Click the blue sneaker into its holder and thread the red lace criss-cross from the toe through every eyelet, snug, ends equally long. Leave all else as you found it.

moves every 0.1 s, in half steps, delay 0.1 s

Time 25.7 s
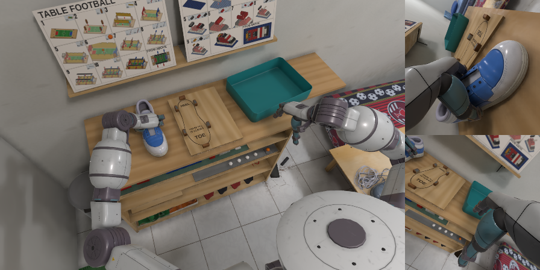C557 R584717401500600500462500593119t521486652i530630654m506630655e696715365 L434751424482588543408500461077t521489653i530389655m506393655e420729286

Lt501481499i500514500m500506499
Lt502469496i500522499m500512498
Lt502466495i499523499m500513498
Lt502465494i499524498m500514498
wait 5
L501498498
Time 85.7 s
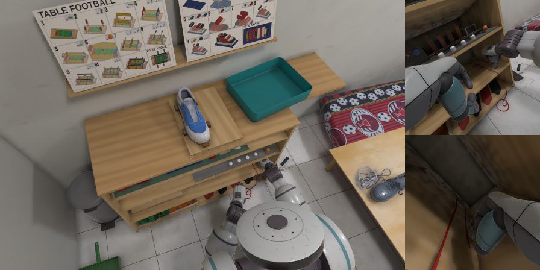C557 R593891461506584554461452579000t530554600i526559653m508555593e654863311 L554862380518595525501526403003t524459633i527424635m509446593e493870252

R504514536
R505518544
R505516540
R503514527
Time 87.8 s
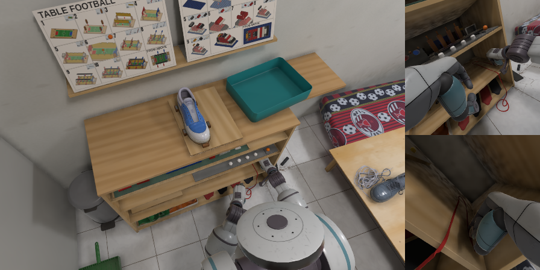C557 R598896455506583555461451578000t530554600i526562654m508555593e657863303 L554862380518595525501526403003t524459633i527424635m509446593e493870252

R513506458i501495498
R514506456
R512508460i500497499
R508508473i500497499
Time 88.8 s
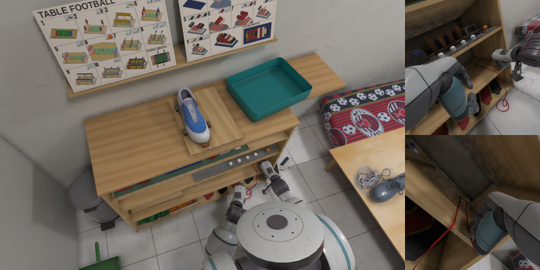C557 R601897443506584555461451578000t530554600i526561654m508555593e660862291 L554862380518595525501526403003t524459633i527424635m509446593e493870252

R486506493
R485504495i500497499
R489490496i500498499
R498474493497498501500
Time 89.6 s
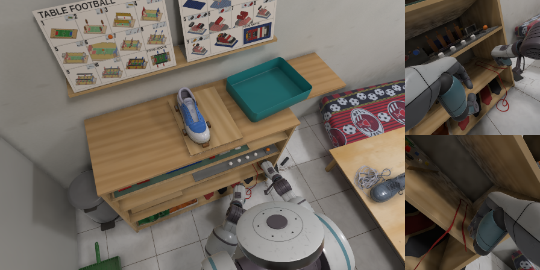C557 R602890437504587549458457580000t530553600i526558653m508555593e670857292 L554862380518595525501526403003t524459633i527424635m509446593e493870252

R551468433465478498500i500501500
R548474438465476496500
R545478450470470494500e609372552
R542486460474464491500i500499500e581390546
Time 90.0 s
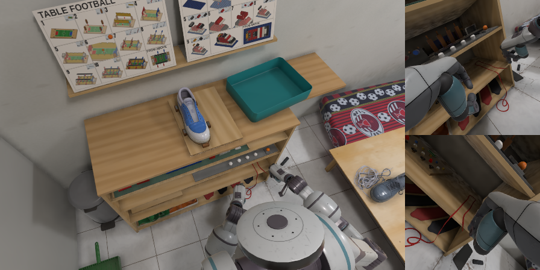C557 R612884423501596528445477580000t530554600i526560653m508555593e701831301 L554862380518595525501526403003t524459633i527424635m509446593e493870252

R540490465476462491500i500498499e567392551
R536492470477462492500i500499500e562380565
R523494483485476495500i500501500
R510498495492490497500i500501500
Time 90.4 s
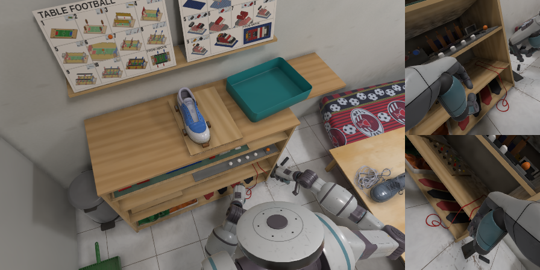C557 R620882415502599512425493566000t530555600i526558653m508555593e716809311 L554862380518595525501526403003t524459633i527424635m509446593e493870252

R503502499
Ri500501500
Rt500501500
Rt499502506i498511503
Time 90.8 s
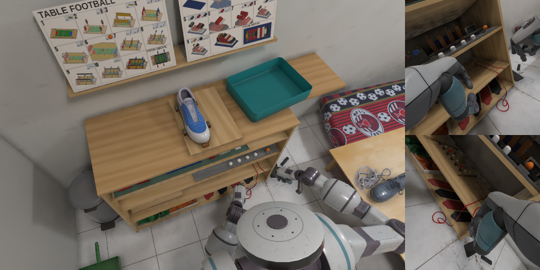C557 R622881414503600509422496563000t530554600i526559653m508555593e718804314 L554862380518595525501525403003t524459633i527424635m509446593e493870252

Rt497491535i496533506
Rt494462552i496556502
Rt493438543i497556498
Rt495442519i499537496
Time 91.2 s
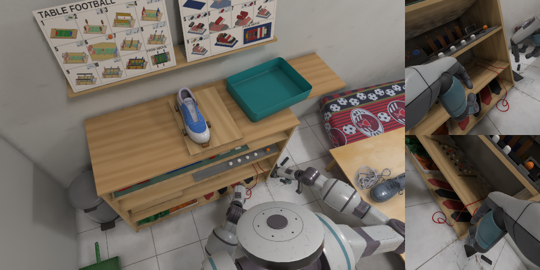C557 R622881414503600509422496563021t525535644i522598659m508555593e718804314 L554862380518595525501525403003t524459633i527424635m509446593e493870252

Rt498470502
Rt499488498i500510497
Rt500494498
hold
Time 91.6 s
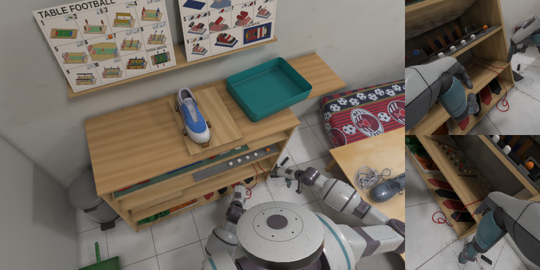C557 R622881414503600509422496563080t522490653i522627654m508555593e718804314 L554862380518595525501525403003t524459633i527424635m509446593e493870252

Rt500497499
R499500502500498500500t500508501i500497501
R499502504503492499500t500512502i500494502
R498502506503488499500t500514501i500491501
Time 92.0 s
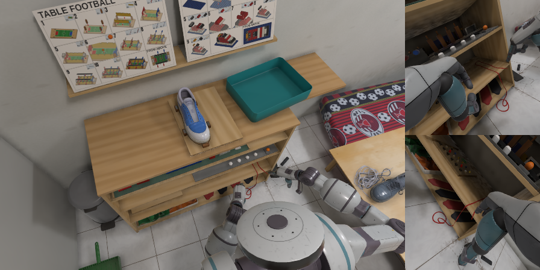C557 R622881414502600509422496562080t522491652i522628653m508555593e718804314 L554862380518595525501526403003t524459633i527424635m509446593e493870252

R498502506503486499500t500512500i500489501
R498502506503486499500t500511500i500490500
R496504505504486499500t500511500i500490500
R496502505504486499500t500510496i500490500
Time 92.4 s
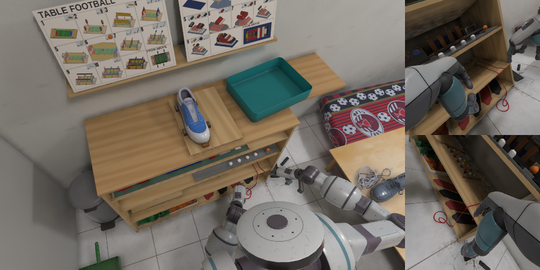C557 R621882415503599512416496553058t522506653i522614655m508555593e720799319 L554862380518595525501525403003t524459633i527424635m509446593e493870252

R498502506503486497500t501511489i500489496
R498504506503486499500t502511483i501489491
R498504506503486499500t502507486i502490486
R496504505503486499500t501506490i502491484
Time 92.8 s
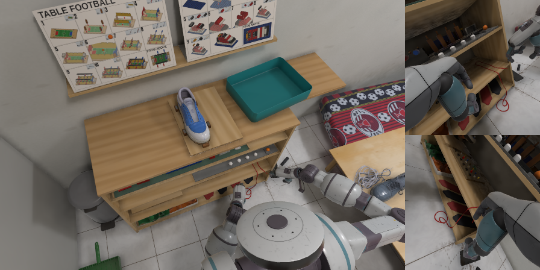C557 R621883417502599515410496544035t524521640i522599648m508555593e720794324 L554862380518595525501525403003t524459633i527424635m509446593e493870252

R496502505503486499500t500507495i502491489
R498502506504486499500t500510498i502491495
R498502506504486499500t500509499i502490499
R498504506503486497500i501489500
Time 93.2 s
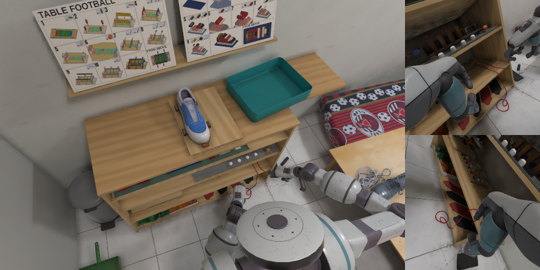C557 R620883418502598518406495535020t524530633i525587635m508555593e720790329 L554862380518595525501525403003t524459633i527424635m509446593e493870252

R498504506503486497500t500503500i500495500
R496506505503486499500t500505500i500495500
R494506506503484499500t500498500i500499500
R495508507504484499500t500499499i501495499m500500498
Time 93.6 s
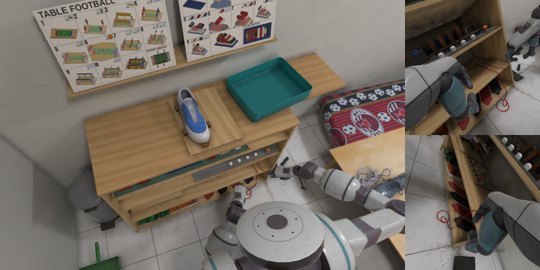C557 R619884419501598520403496525010t524536633i526579635m508555593e720789332 L554862380518595525501526403003t524459633i527424635m509446593e493870252

R496508505504480499500t500498500i500498500m501500500
R494510506504478501500t500503500i500499500m500500501
R493510508504476501500t500504501m500500501
R494512506506476502500t500504500
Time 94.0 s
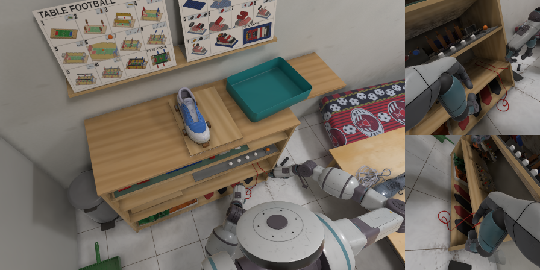C557 R618886420498597523401496510009t524536633i526577635m509554593e718792334 L554862380518595525501525403003t524459633i527424635m509446593e493870252

R495512507506476502500t500501499i500497499m500500499
R494512506504476501500t500505498i501494498m500500496
R493512508504476499500t500501500i500501500m500500501
R492512510504476499500t500501501i500503501m500500501
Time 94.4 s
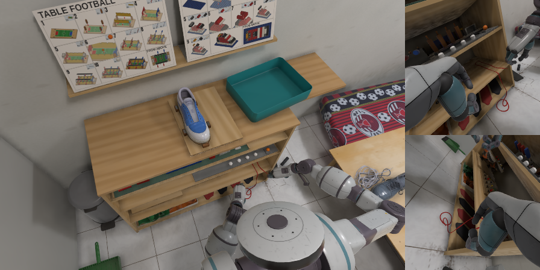C557 R616888422492596526401494492004t524540632i527573634m509554591e715798334 L554862380518595525501525403003t524459633i527424635m509446593e493870252

R493514508504476499500
R493514508506476502500
R492514510506478502500
R490516516504482501500
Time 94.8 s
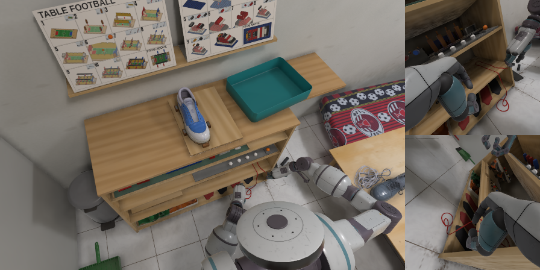C557 R615891424487595528404494474005t524540633i527577635m509554593e711805336 L554862380518595525501525403003t524459633i527424635m509446593e493870252

R489520519501490498500
R489520524
R489520526500500500500
R490518522
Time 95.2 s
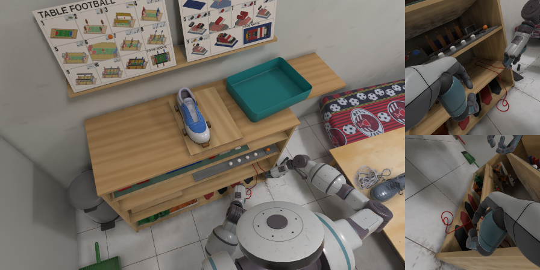C557 R612895428485595527405495468005t524540633i527577635m509554593e706812339 L554862380518595525501525403003t524459633i527424635m509446593e493870252

hold
R499502504
hold
hold
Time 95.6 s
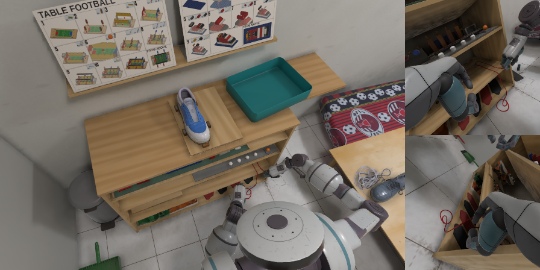C557 R611897430485595528406494468005t524540633i527577635m509554593e703815340 L554862380518595525501526403003t524459633i527424635m509446593e493870252

R487502506
R474504512
R472508513
R480510510
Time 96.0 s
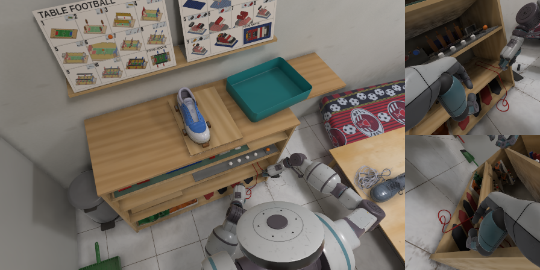C557 R608898432485595527405494468005t524540633i527577635m509554593e701817341 L554862380518595525501525403003t524459633i527424635m509446593e493870252

R489514507
R496516505
R498516506
R498516506
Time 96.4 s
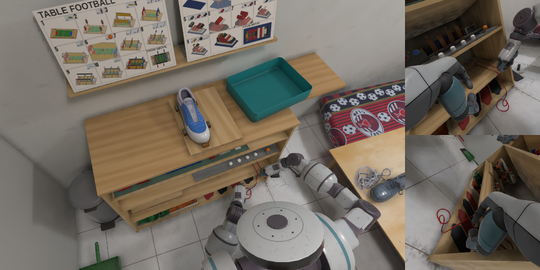C557 R606901433485595527405494468005t524540633i527577635m509554593e698820342 L554862380518595525501525403003t524459633i527424635m509446593e493870252

hold
R500504500
hold
Rt500504500i500497500
Rt500505500i500495500
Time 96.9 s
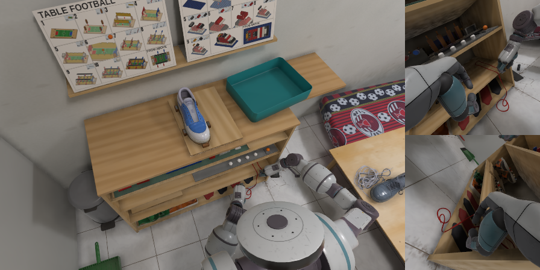C557 R606903434485595528405494468005t524540633i527577635m509554593e697822343 L554862380518595525501526403003t524459633i527424635m509446593e493870252

Rt500505500i500495500
Rt500504500i501495500
Rt500503500i501495500
Rt500503500i501495500
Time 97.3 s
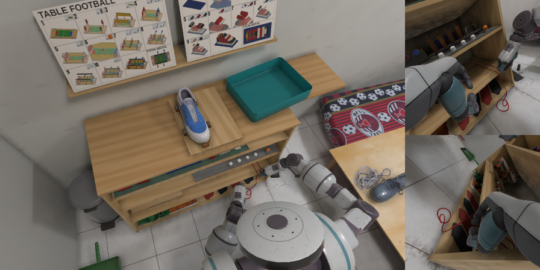C557 R606903434485595528405494468000t524545633i527572635m509554593e697822343 L554862380518595525501525403003t524459633i527424635m509446593e493870252

Rt500503500i500495500
Rt500504500i500495500
Rt500505499i501495499
Rt500505499i501495498
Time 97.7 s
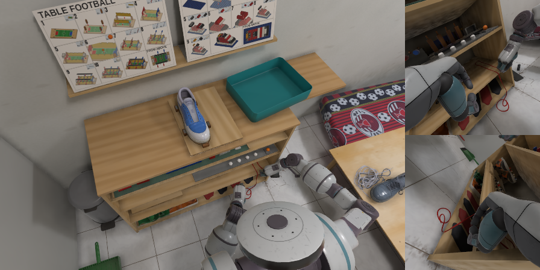C557 R606903434485595528405494468000t524548634i527567636m509554593e697822343 L554862380518595525501525403003t524459633i527424635m509446593e493870252

Rt500502499i500498499
Rt500504498i500496498m500500498
Rt500506496i501494496m500499496
Rt501506496
Ri501494497m500500496
Rm500500496
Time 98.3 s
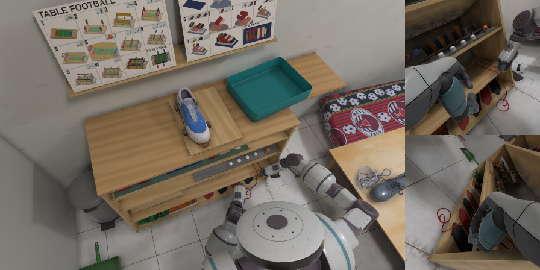C557 R606903434485595528405494468000t524550633i528565635m509554589e697822343 L554862380518595525501525403003t524459633i527424635m509446593e493870252

Rm500500496
Rm500500496
Rm500500496
Rt501508496i501493496m500500496
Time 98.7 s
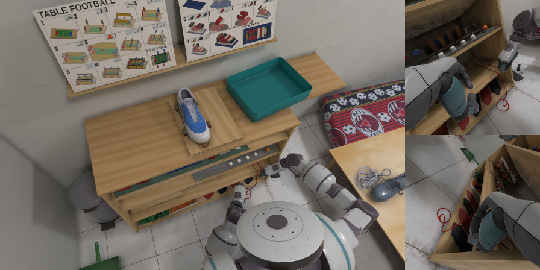C557 R606903434485595528405494468000t524549633i528564635m509554585e697822343 L554862380518595525501525403003t524459633i527424635m509446593e493870252

Rt501510495i502491495m500500497
R500496494m500501497
R504490484
R506484477m500502498
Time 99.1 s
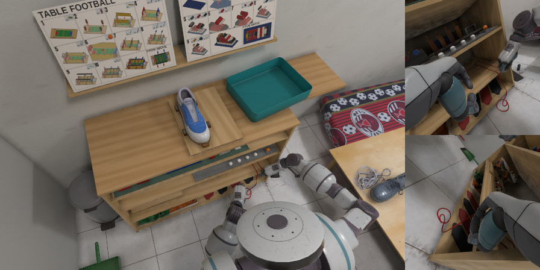C557 R606902433485595527405494468000t524550633i529564635m509554580e697821342 L554862380518595525501525403003t524459633i527424635m509446593e493870252

R507482475m500501499e525474490
R505488480
R501494490
hold
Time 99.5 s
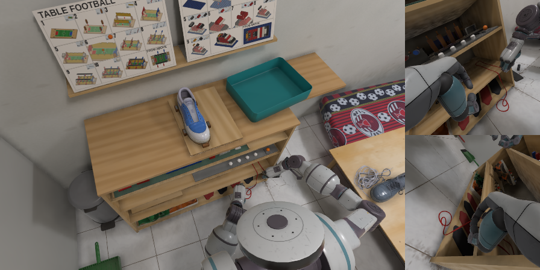C557 R607899429485595528405495468000t524550633i529564635m509556578e702817340 L554862380518595525501526403003t524459633i527424635m509446593e493870252

R500500500
hold
R503490491492508497500
R509472476480522495500
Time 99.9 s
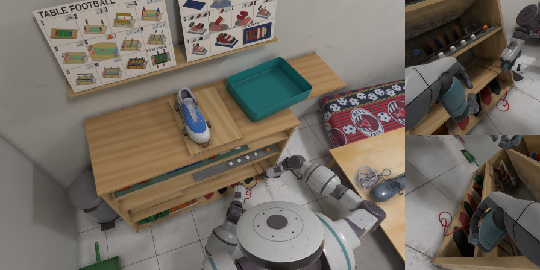C557 R607899428485595527405494468000t524550633i529564635m509556578e702817340 L554862380518595525501525403003t524459633i527424635m509446593e493870252

R511458464472532496500
R512456462467536497500
R510456467465534498500
R506454477464532504500
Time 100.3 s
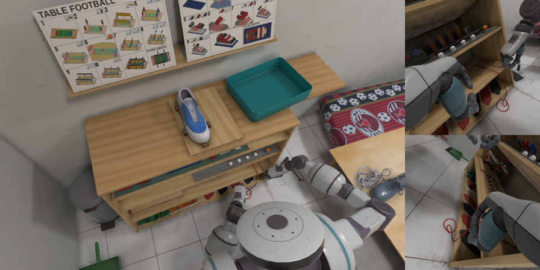C557 R610891420493599510400494492000t524550633i529564635m509556578e708808340 L554862380518595525501526403003t524459633i527424635m509446593e493870252

R504456482463530508500
R504456484462528510500
R502456488462528510500
R503456486462528510500
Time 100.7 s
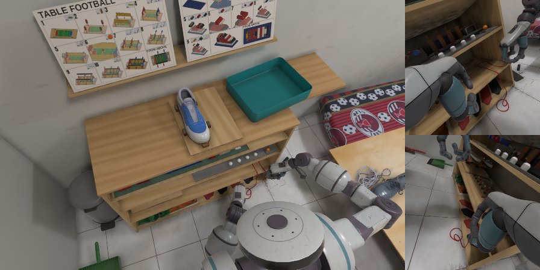C557 R610881416487598486402490516000t524550633i529564635m509556578e711802340 L554862380518595525501526403003t524459633i527424635m509446593e493870252

R503458486462528510500e514468503
R503456486463528508500e515468499
R503458486463528508500e514470497
R505458487462528510500e515470495
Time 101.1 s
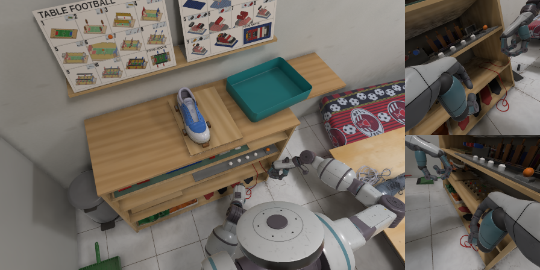C557 R610872412476590464408491539000t524550633i529564635m509556578e714796340 L554862380518595525501526403003t524459633i527424635m509446593e493870252

R505460485462528510500
R504460484462528510500
R503468486472522507500
R502484494486510503500
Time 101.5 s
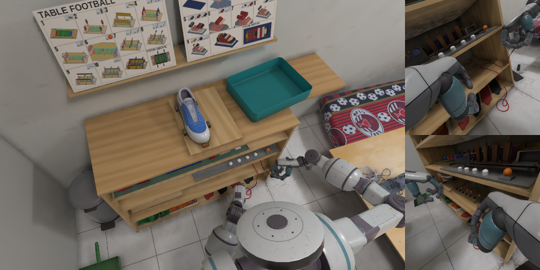C557 R610862408461576448419499558000t524550633i529564635m509556578e718789338 L554862380518595525501526403003t524459633i527424635m509446593e493870252

hold
hold
hold
hold
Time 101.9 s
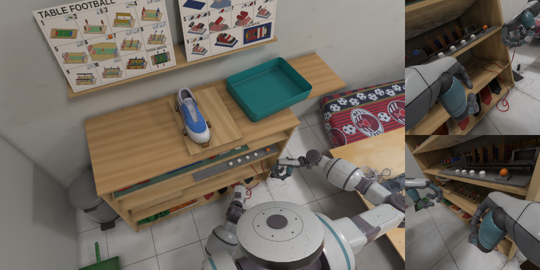C557 R610861408460574447420500560000t524550633i529564635m509556578e718787338 L554862380518595525501525403003t524459633i527424635m509446593e493870252

hold
hold
hold
hold
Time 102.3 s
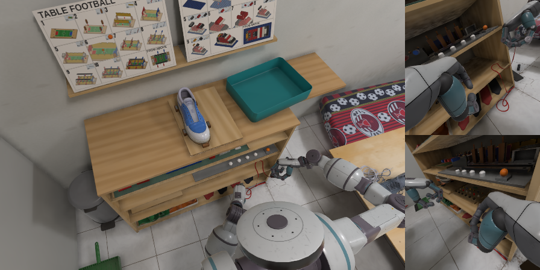C557 R610861408460574447420500560000t524550633i529564635m509556578e718787338 L554862380518595525501525403003t524459633i527424635m509446593e493870252

hold
hold
hold
hold
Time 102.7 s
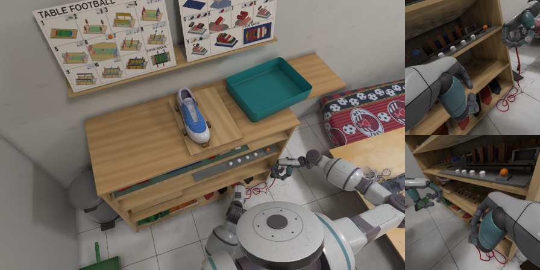C557 R610861408460574447420500560000t524550633i529564635m509556578e718787338 L554862380518595525501525403003t524459633i527424635m509446593e493870252

hold
R500496500 L500498500
R501490498e500508489 L500490500e517496493
R501482498e498514482 L500482500e529490489
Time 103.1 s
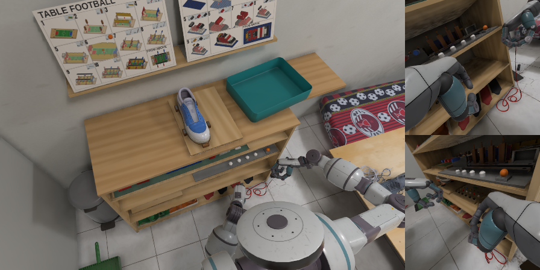C557 R610861408460574447420500560000t524550633i529564635m509556578e718787338 L554862380518595525501526403003t524459633i527424635m509446593e493870252

R501474498e496510482 L503472499e531482490
R499464502e495498483 L500464500e528474493
R499454502e495490483 L500454500e527466495
R500446500e497484486 L500448500e527462497
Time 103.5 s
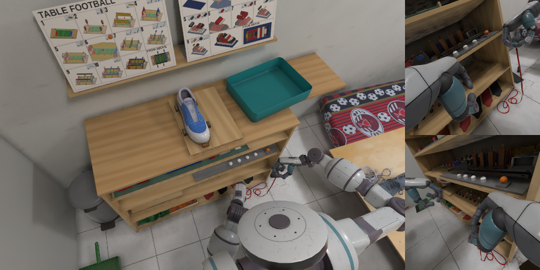C557 R610854407460574447420500560000t524550633i529564635m509556578e718788334 L554855380518595525501526403003t524459633i527424635m509446593e499867251

R500442500e497480486 L500444500e526460499
R499446502e496478488 L500446500502500501500e520458499
R500452500e495478490 L500452500e514458497
R500456500e495478490 L499456502e511458498
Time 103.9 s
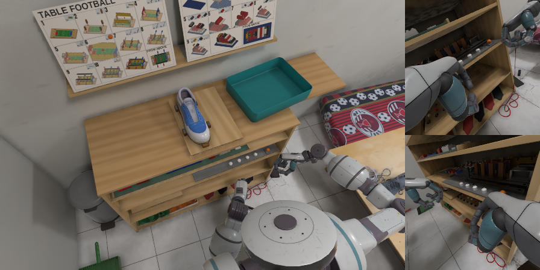C557 R610843407460574447420500560000t524550633i529564635m509556578e717784332 L554843380518595526501526403003t524459633i527424635m509446593e504858250

R500458500e495476490 L499458502e510456497
R499456502502500501500e494474492 L500456500e510454495
R500458500e493474491 L500458500e509454493
R500456500e494472492 L500456500e508452494
